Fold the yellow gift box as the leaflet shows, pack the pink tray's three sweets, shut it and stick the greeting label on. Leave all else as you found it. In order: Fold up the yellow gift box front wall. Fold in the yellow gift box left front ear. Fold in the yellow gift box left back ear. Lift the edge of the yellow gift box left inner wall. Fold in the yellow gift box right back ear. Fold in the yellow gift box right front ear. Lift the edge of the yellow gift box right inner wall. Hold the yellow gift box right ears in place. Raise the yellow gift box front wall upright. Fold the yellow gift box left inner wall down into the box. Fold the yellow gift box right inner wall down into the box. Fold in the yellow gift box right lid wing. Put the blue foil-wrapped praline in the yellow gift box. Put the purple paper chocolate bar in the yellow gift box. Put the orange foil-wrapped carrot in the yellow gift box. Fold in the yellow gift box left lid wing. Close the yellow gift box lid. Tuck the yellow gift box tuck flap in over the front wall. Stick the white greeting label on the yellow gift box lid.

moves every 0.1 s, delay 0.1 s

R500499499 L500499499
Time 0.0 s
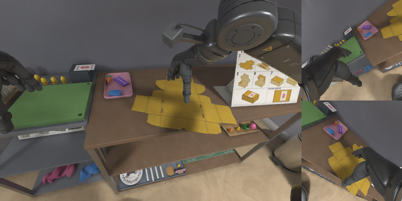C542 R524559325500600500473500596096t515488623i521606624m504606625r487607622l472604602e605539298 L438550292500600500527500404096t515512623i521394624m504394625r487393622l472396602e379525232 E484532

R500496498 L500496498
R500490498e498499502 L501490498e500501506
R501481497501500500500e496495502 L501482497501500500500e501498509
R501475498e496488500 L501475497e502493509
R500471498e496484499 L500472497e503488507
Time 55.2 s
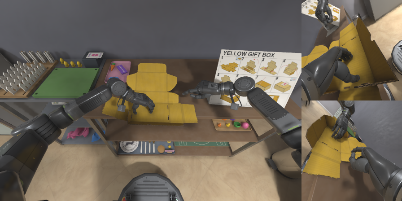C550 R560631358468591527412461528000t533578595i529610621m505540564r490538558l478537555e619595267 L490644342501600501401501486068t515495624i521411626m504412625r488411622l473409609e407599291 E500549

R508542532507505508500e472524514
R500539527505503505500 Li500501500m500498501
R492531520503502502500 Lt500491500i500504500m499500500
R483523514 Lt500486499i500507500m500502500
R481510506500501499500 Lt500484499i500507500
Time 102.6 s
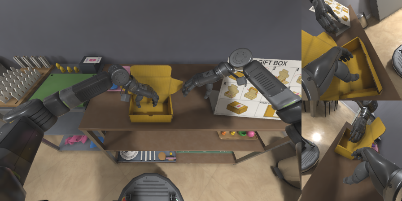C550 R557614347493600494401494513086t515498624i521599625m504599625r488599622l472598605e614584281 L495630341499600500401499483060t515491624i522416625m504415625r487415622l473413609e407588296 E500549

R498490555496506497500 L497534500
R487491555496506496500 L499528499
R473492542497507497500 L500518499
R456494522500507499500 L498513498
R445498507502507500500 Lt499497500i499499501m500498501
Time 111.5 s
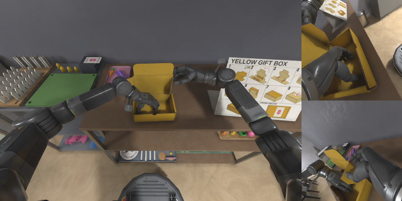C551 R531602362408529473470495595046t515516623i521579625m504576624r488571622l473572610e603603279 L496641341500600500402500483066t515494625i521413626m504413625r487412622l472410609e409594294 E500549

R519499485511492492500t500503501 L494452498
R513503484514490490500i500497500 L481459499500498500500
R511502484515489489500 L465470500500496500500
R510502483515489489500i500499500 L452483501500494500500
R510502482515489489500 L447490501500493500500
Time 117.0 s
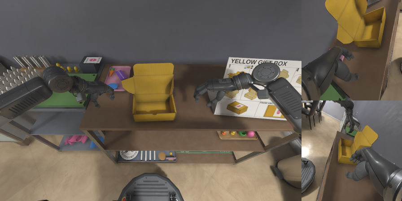C550 R559610332470595492409474532041t515519625i521574626m504575625r488574622l473577610e624591263 L444620341500600500433500425056t515488625i524418626m506418625r490460566l479461559e374577267 E500549

L489500549500482501500t500493499i499504499m500505499r500499499l500500499
L490501552501482501500t500499500i500501500m500502500r500499500l500500501e521504529
L492504553501483500500t500494500i500504500m500503500r500500499l500500499e524503531
L493506553501483500500t500501500i500499500m500499500r500500501l500500501
L495509552500483500500i500499500m500499500
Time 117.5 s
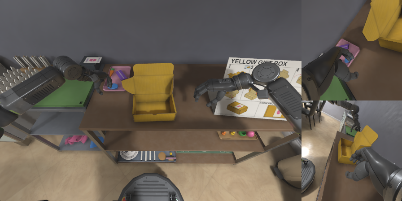C550 R559611332470595492409474532041t515519625i521574626m504575625r488574622l473577610e624591262 L439621365500600500459500409048t515484624i524422625m506422625r490460566l479461560e383580279 E500549

L496511551501484501500
L497513552501484501500
L498513548501485501500t500501500
L499509531501490500500
hold
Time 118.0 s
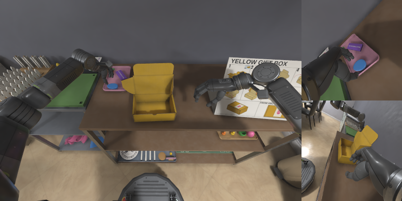C551 R559611332470595492409474532041t515519625i521574626m504575625r488574622l473577610e624591262 L436627390500600499486499401049t515485624i524421625m506421625r490460567l479461560e401582295 E500549

hold
hold
hold
L500516500500502500500i500499500
L501531500500504500500
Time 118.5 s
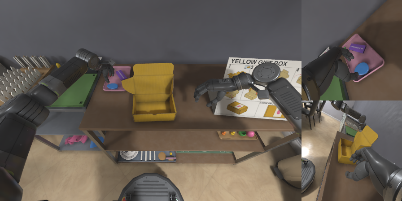C550 R559610332470595492409474533041t515519625i521574626m504575625r488574622l473577610e624591262 L436628394500600500490500401050t515485624i524421625m506421625r490460567l479461560e404582297 E500549

L501536499
L500525499
L499513499
hold
hold
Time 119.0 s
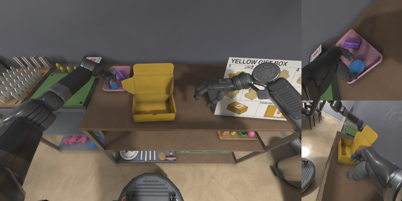C551 R559611332470595492409474532041t515519625i521574626m504575625r488574622l473577610e624591262 L436641394500600500486500401050t515485624i524420625m506421625r490460567l479461560e406587296 E500549

hold
hold
Lt500501500
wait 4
L500500499
L500500500t500501501
L500501501
L500500501
L500500501
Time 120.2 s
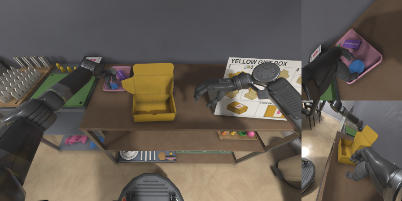C550 R559611332470595492409474532041t515519625i521574626m504575625r488574622l473577610e624591262 L437641394500600500486500401051t515487625i524420625m506421625r490460567l479461560e407587296 E500549

L500501502t500499500
L500501502
L500500502
Lt500498499
L499500501t500498499
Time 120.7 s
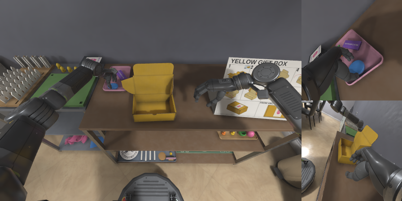C550 R559611332470595492409474532041t515519625i521574626m504575625r488574622l473577610e624591262 L437641396500600500486500401052t515488625i524420625m506421625r490460567l479461560e408587297 E500549

L499501502t500498499
L500500502
L500500502t500498500
hold
L500500501
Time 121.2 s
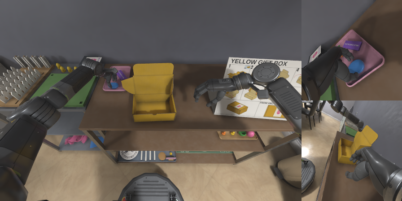C550 R559611332470595492409474532041t515519625i521574626m504575625r488574622l473577610e624591262 L437641397500600500486500401051t515486624i524420625m506421625r490460567l479461560e410587298 E500549

Lt501499501
hold
hold
L499500499
hold
L499500500t501500500
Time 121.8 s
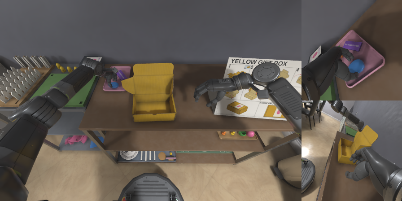C550 R559611332470595492409474532041t515519625i521574626m504575625r488574622l473577610e624591262 L437641397500600500486500401049t515485625i524420625m506421625r490460567l479461560e410586299 E500549

L499500501
hold
L500500501
L500500502
L500500502t500500499
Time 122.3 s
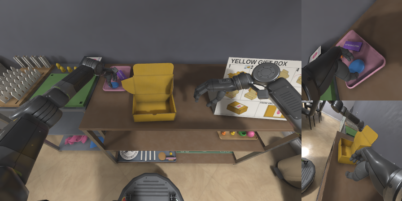C550 R559611332470595492409474532041t515519625i521574626m504575625r488574622l473577610e624591262 L437641398500600500486500401050t515486625i524420625m506421625r490460567l479461560e411586299 E500549

L500500502
hold
L500500501t500499500
L499500500t500499501
hold
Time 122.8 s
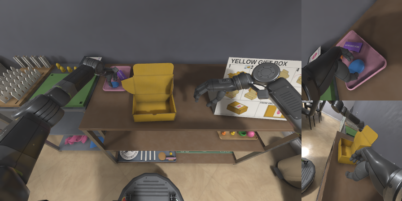C550 R559611332470595492409474532041t515519625i521574626m504575625r488574622l473577610e624591262 L437641399500600500486500401051t515486624i524420625m506421625r490460567l479461560e412586300 E500549

hold
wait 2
L499486499
L499471499
L499460499
L499462499
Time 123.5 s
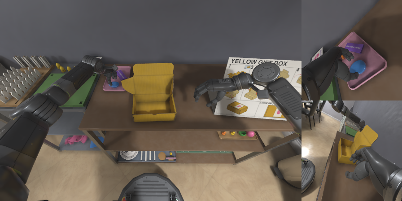C551 R559611332470595492409474533041t515519625i521574626m504575625r488574622l473577610e624591262 L437636399500600500486500401050t515485625i524420625m506421625r490460567l479461560e411584300 E500549

L499475499
hold
hold
hold
hold
L498502489
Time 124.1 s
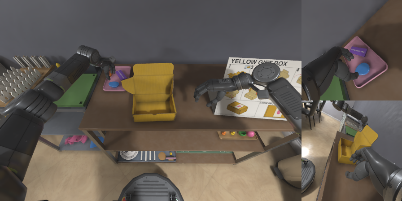C551 R559611332470595492409474533041t515519625i521574626m504575625r488574622l473577610e624591262 L437627399500600500486500401050t515485625i524420625m506421625r490460567l479461560e409581300 E500549

L497505480
L496505482
L498501492
hold
hold
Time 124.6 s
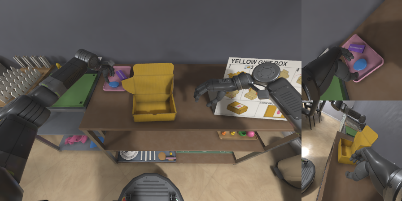C550 R559610332470595492409474532041t515519625i521574626m504575625r488574622l473577610e624591262 L437628394500600500486500401050t515485625i524420625m506421625r490460567l479461560e404583296 E500549

hold
hold
L500498499
hold
L500499500
hold
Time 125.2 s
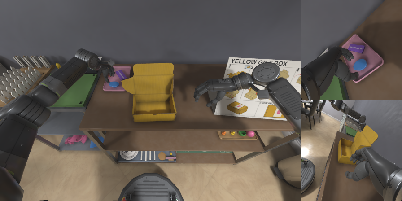C551 R559611332470595492409474532041t515519625i521574626m504575625r488574622l473577610e624591262 L437628394500600500486500401050t515485625i524420625m506421625r490460567l479461560e404583297 E500549

hold
hold
L500511503500494501500t500505500i500496500m500495500
L501524507500487501500
L502531507500487500500
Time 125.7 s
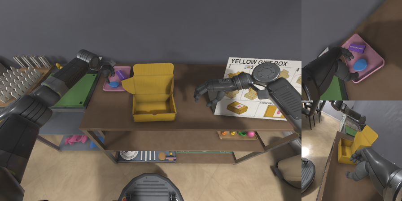C550 R559611332470595492409474532041t515519625i521574626m504575625r488574622l473577610e624591262 L437631395500600500491500400054t515488625i524418625m506418625r490460567l479461560e405583297 E500549

L501527505501490500500
L499523502i500499500
L500519500
L499511499
L500503499500500500500
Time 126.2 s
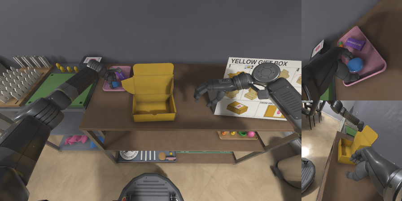C551 R559611332470595492409474532041t515519625i521574626m504575625r488574622l473577610e624591262 L437644397499600500503500400059t515490625i524416625m506416625r490460567l479461560e411588298 E500549

L499500499
hold
hold
R499499499 L499500498t500496500i500505500m500505500e497497500
L499500497
Lt500495500m500505500
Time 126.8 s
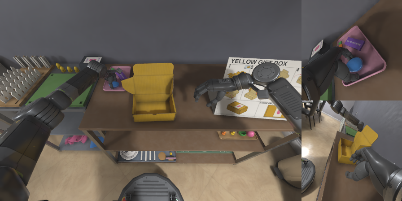C551 R559611332470595492409474532041t515519625i521574626m504575625r488574622l473577610e623591262 L437644397499600500503500400057t515490625i524418625m506418625r490460567l479461560e411588298 E500549

Lt500496500i500505500m500505500
L499500498t500496500i500505500m500505500
Lt500496500i500505500m500505500
Lt500501500i500502500m500499500
Lt500496500m500501500r500500499l500500499
Lt500492499i500503499m500503499r500500497l501500497
hold
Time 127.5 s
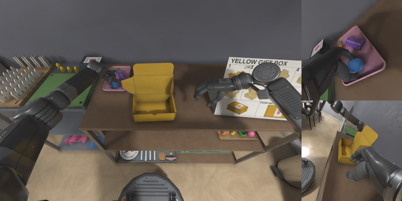C551 R559610332470595492409474532041t515519625i521574626m504575625r488574622l473577610e624591262 L437644396499600500503500400049t515487625i524423626m506423625r490460567l479461560e411588298 E500549

Lt500492499i499504499m500504499r500500497l501500497
L499493499i499504500r500500497l501500497
L499481499r500500497
L498464495i500504500r500500497l500500498
L497452489
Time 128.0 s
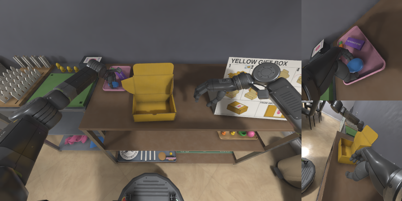C551 R559611332470595492409474533041t515519625i521574626m504575625r488574622l473577610e624591262 L437641396499600500503500400046t515485624i523424625m506425625r490460562l479461555e410587298 E500549

L496456487r500499498l500499498
L497474491
hold
Lt501493499r499499498l500499499
hold
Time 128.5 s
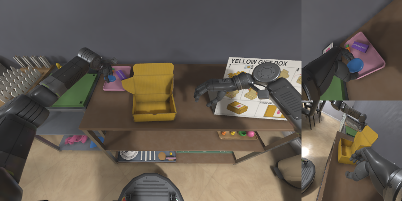C550 R559610332470595492409474533041t515519625i521574626m504575625r488574622l473577610e624591262 L436626392499600500503500400046t515485624i524424625m506425625r490459559l479460553e403583296 E500549

L501498496
L507493479
L514488460
L518486448e473501479
L518488445e475500479
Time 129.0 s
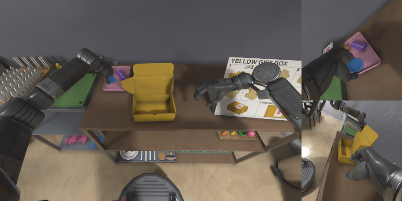C551 R559610332470595492409474532041t515519625i521574626m504575625r488574622l473577610e624591262 L439624385499600500503500400046t515485624i524424625m506425625r490459557l479459552e399583293 E500549

L517491444e479500481
L517493444499499499500e482502482
L517495445e484502483
L517497444
L521499446
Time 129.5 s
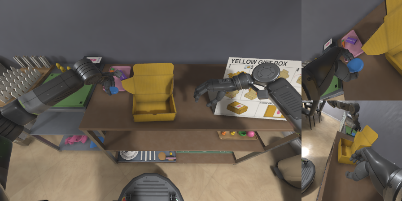C550 R559611332470595492409474532041t515519625i521574626m504575625r488574622l473577610e624591262 L448620359500600501504501400046t515485624i524424625m506425625r490459557l479459552e388584283 E500549

L527499449
L539500462
L549500477
L555500493e544511534
L557499503e550508535
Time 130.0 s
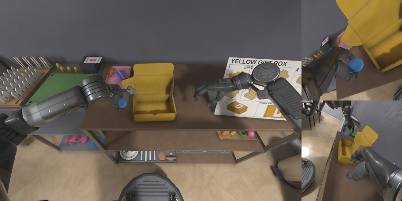C550 R559611332470595492409474532041t515519625i521574626m504575625r488574622l473577610e624591263 L464620338500600501504501400046t515485624i524424625m506425625r490459557l479459552e392589285 E500549

L557498508e553505533
L557499508500499500500e555504528
L556499508
L555499508
L554501508
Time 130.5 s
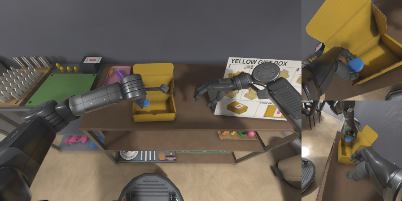C550 R559611332470595492409474532041t515519625i521574626m504575625r488574622l473577610e623591262 L492620341500600500505500400046t515485624i524424625m506425625r490459557l479459552e418592300 E500549

L551506507
L535520505
L518534502e515512496
L504543500e502516492
L499542499e499516491
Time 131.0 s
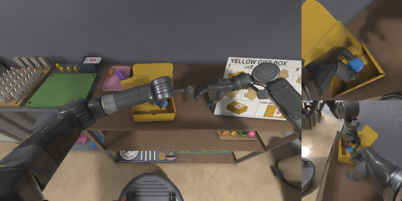C550 R558611332470595492409474533041t515519625i521574626m504575625r488574622l473577610e623591262 L512628345499600500505500400046t515485624i524424625m506425625r490459557l479459552e437594303 E500549

L497535499
L498526499
L499514499
hold
hold
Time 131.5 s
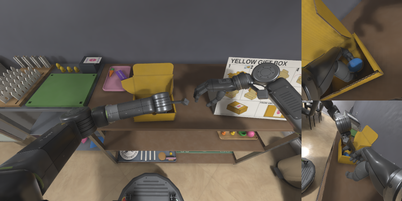C550 R559611332470595492409474532041t515519625i521574626m504575625r488574622l473577610e623591262 L513644345500600500505500400046t515485624i524424625m506425625r490459557l479459552e437600299 E500549

hold
Lt500497500i500502500m500502500
Lt499500500i500501500m500501500
Lt500501500i500499500m500499500
Lt500501500i500498500m500498500
Lt500502500i500497500m500497500
Lt500503500i500497500m500497500
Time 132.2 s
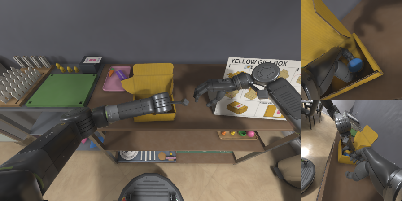C550 R559611332470595492409474533041t515519625i521574626m504575625r488574622l473577610e623591262 L513644345500600500505500400049t515487624i524423626m506423625r490459557l479459552e437601299 E500549

Li500497500m500497500
Lt500501500i500497500m500497500r500500503l500501503
Lr500500504l500501504
Lt500499500r500501503l500501503
Lm500499500r500500502l500500502
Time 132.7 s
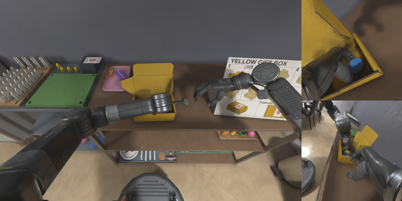C550 R559611332470595492409474532041t515519625i521574626m504575625r488574622l473577610e623591262 L513644345500600500505500400056t515489624i524418626m506419625r490459560l478460555e437601299 E500549

Lr500500502l500500502
L499494499r500500502
L499484499r500500502l501500502
L500469500r500500502
L499457500r500500502
L495450498l500500501e498478512
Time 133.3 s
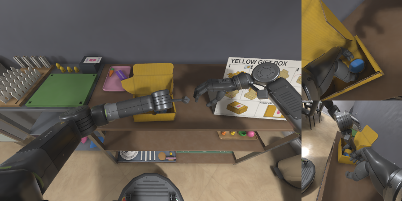C550 R559611332470595492409474532041t515519625i521574626m504575625r488574622l473577610e623591262 L513638345500600500505500400055t515488624i524418625m506418625r490459564l479460558e437599300 E500549

L485452495r500501501l500501501
L482464495
L487481496
hold
hold
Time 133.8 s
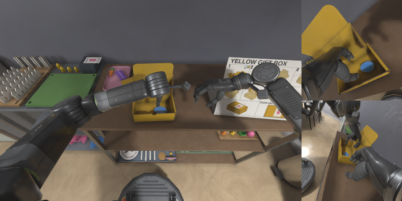C550 R559611332470595492409474533041t515519625i521574626m504575625r488574622l473577610e623591262 L508620344500600500505500400055t515488624i524418625m506418625r490460566l478461559e433591304 E500549

hold
hold
hold
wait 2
L479498494500503500500t500501500i500499500m500498500
L458496489500506500500
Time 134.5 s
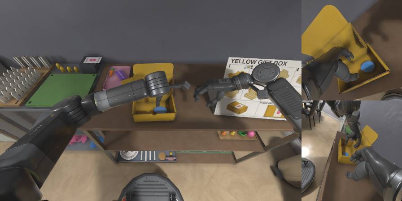C550 R559611332470595492409474533041t515519625i521574626m504575625r488574622l473577610e623591262 L508620344500600500505500400055t515488624i524418625m506418625r490460566l478461559e433591304 E500549

L445495485500507500500m500499500e442498484
L446495485500507500500t500501500
L447495486500507500500
L447495488500507500500
L447494490500507500500
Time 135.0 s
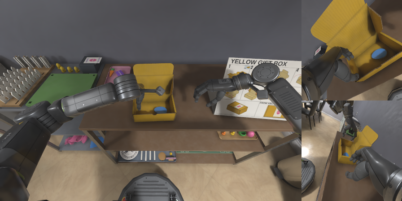C550 R559611332470595492409474532041t515519625i521574626m504575625r488574622l473577610e624591262 L485618338500600500494500400058t515489624i524417625m506417625r490460566l478461559e409591296 E500549

L446494492499507500500
L446492494499506500500e450480463
L446491496500506500500e454476461
L446490498500506500500
L446491499500506500500
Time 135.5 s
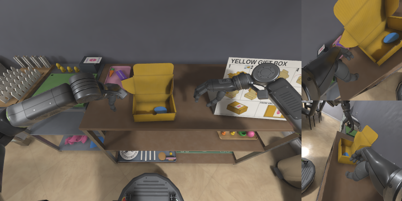C550 R559611332470595492409474533041t515519625i521574626m504575625r488574622l473577610e624591262 L459615334500600500483500401058t515490624i524417625m506417625r490460566l478461559e383583278 E500549

L446490500500505500500
L450491500500505500500
L466494500
L486497499
hold
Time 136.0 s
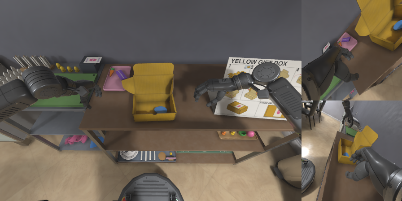C550 R559610332470595492409474532041t515519625i521574626m504575625r488574622l473577610e624591263 L435611334500600500474500403058t515490624i524417625m506417625r490460566l478461559e369572259 E500549

hold
hold
hold
hold
L501500500
hold
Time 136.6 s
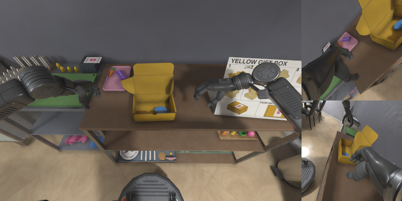C550 R559610332470595492409474532041t515519625i521574626m504575625r488574622l473577610e624591262 L434611334500600500474500403058t515490624i524417625m506417625r490460566l478461559e369571258 E500549

hold
hold
hold
B500505494
B499513484
B498524472
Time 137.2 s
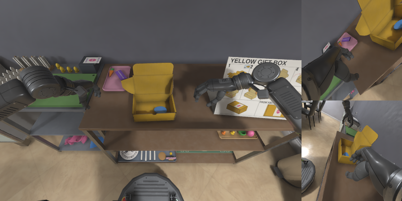C550 R559611332470595492409474532041t515519625i521574626m504575625r488574622l473577610e623591263 L434611334499600500474500403058t515490624i524417625m506417625r490460566l478461559e369572258 E500549

B497534462
B497543452
B498551443
B498556436
B498561429
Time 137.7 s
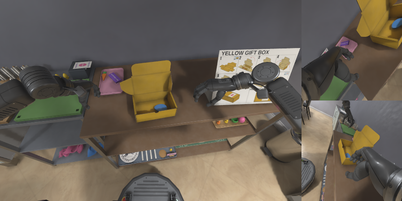C550 R558610332470595492409474532041t515519625i521574626m504575625r488574622l473577610e625591266 L434611334500600500474500403058t515490624i524417625m506417625r490460566l478461559e371571256 E500549

B498564425
B498567423
B498567423
B498566424
B498564427
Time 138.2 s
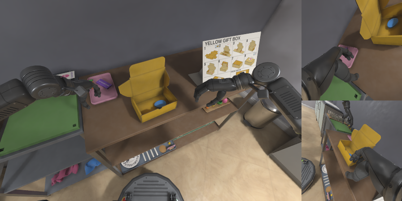C550 R559610332470595492409474532041t515519625i521574626m504575625r488574622l473577610e626591267 L435611334500600500474500403058t515490624i524417625m506417625r490460566l478461559e372572256 E500549

B498560432
B498554439
B498546446
R503500501500500500500 B498538455
B498529465
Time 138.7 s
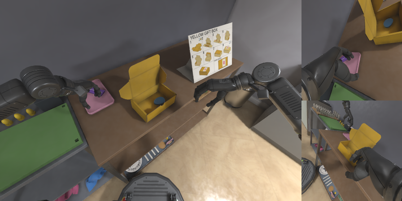C550 R559610332470595492409474532041t515519625i521574626m504575625r488574622l473577610e626591265 L435611334500600500474500403058t515490624i524417625m506417625r490460566l478461559e372572257 E500549

B499520477
B499510489
hold
hold
R501500499
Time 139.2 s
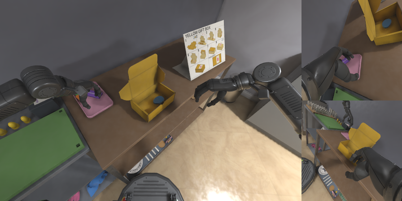C550 R560610332470595492409474533041t515519625i521574626m504575625r488574622l473577610e624591262 L435611334500600500474500403058t515490624i524417625m506417625r490460566l478461559e370572259 E500549

hold
hold
hold
hold
hold
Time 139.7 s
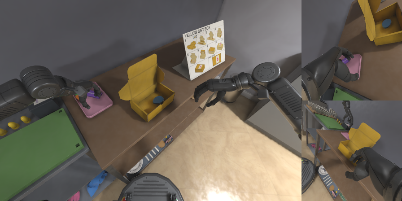C550 R559610332470595492409474533041t515519625i521574626m504575625r488574622l473577610e624591262 L435611334500600500474500403058t515490624i524417625m506417625r490460566l478461559e369572258 E500549

L491506516
L481512532
L474517542500499500500
L473517543
L474517543
